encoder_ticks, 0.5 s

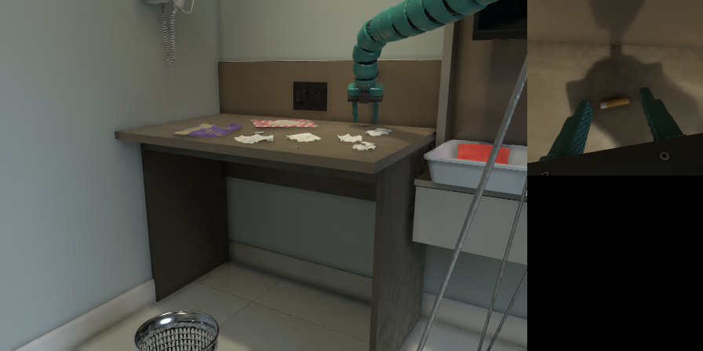R joints 69 23 -16 2 -24 -22 40, 593 -714 728, 9 -33 -94, -96 -28 1, 54. Torso joints 630. Camera -15 764 943, 56 -79 -25, -82 -57 -2
2831,2315,1862,2075,1778,1793,2509,54,630

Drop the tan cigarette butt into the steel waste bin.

2789,2323,1892,2060,1804,1808,2511,54,630
